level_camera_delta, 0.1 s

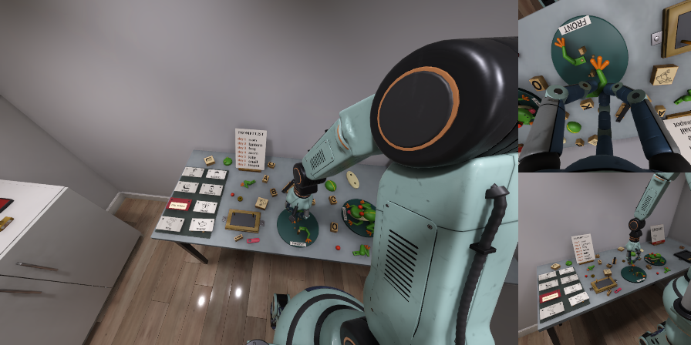R 145 647 305, 0 100 2, -58 -1 81, 7, tips 0 -21 146, 6 3 147, -6 3 147. Base. Camera 766, 0 79 61, 100 0 0

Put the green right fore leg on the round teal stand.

R483528470499478501493t500505498i493497496m508496496
